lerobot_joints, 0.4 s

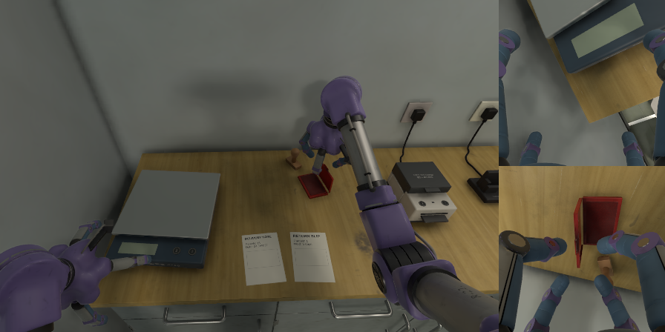R joints 31 16 88 61 -137 3, 670 -408 117, 21 -12 -97, 69 72 6, 61, tips 0 -41 179, 41 0 179, 0 40 179, -40 0 179. L joints -12 0 134 38 -114 128, 477 258 74, 48 0 -88, 0 -100 0, 195, tips 0 110 179, 110 0 179, 0 -110 179, -110 0 179. Camera 100 -20 713, 70 -17 -70, -24 -97 0
{"right_j1.pos": 31.1, "right_j2.pos": 16.4, "right_j3.pos": 88.5, "right_j4.pos": 60.6, "right_j5.pos": -136.8, "right_j6.pos": 2.6, "right_grip.pos": 31, "right_thumb_x.pos": 0.0, "right_thumb_y.pos": -40.8, "right_thumb_z.pos": 178.6, "right_index_x.pos": 41.2, "right_index_y.pos": -0.2, "right_index_z.pos": 179.1, "right_middle_x.pos": -0.3, "right_middle_y.pos": 40.2, "right_middle_z.pos": 178.5, "right_ring_x.pos": -40.3, "right_ring_y.pos": 0.0, "right_ring_z.pos": 178.5, "left_j1.pos": -12.0, "left_j2.pos": 0.0, "left_j3.pos": 134.0, "left_j4.pos": 37.8, "left_j5.pos": -114.4, "left_j6.pos": 127.8, "left_grip.pos": 100, "left_thumb_x.pos": 0.0, "left_thumb_y.pos": 109.8, "left_thumb_z.pos": 178.8, "left_index_x.pos": 109.9, "left_index_y.pos": 0.0, "left_index_z.pos": 178.8, "left_middle_x.pos": 0.0, "left_middle_y.pos": -109.9, "left_middle_z.pos": 178.8, "left_ring_x.pos": -109.9, "left_ring_y.pos": 0.0, "left_ring_z.pos": 178.8}

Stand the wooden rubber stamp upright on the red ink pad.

{"right_j1.pos": 25.8, "right_j2.pos": 6.9, "right_j3.pos": 94.3, "right_j4.pos": 31.1, "right_j5.pos": -116.1, "right_j6.pos": -9.4, "right_grip.pos": 31, "right_thumb_x.pos": 0.0, "right_thumb_y.pos": -40.9, "right_thumb_z.pos": 178.6, "right_index_x.pos": 41.1, "right_index_y.pos": -0.4, "right_index_z.pos": 178.3, "right_middle_x.pos": -0.4, "right_middle_y.pos": 40.3, "right_middle_z.pos": 178.5, "right_ring_x.pos": -40.7, "right_ring_y.pos": -0.4, "right_ring_z.pos": 178.8, "left_j1.pos": -12.0, "left_j2.pos": 0.0, "left_j3.pos": 134.0, "left_j4.pos": 37.8, "left_j5.pos": -114.4, "left_j6.pos": 127.8, "left_grip.pos": 100, "left_thumb_x.pos": 0.0, "left_thumb_y.pos": 109.8, "left_thumb_z.pos": 178.8, "left_index_x.pos": 109.9, "left_index_y.pos": 0.0, "left_index_z.pos": 178.8, "left_middle_x.pos": 0.0, "left_middle_y.pos": -109.9, "left_middle_z.pos": 178.8, "left_ring_x.pos": -109.9, "left_ring_y.pos": 0.0, "left_ring_z.pos": 178.8}
